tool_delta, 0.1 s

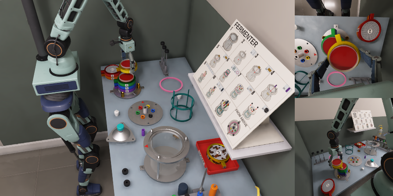R -118 914 1317, 1 100 1, -46 0 89, 109. Base. Camera 1065, 0 67 75, 100 0 0

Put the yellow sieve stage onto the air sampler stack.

R525470504501501523490 B500500500
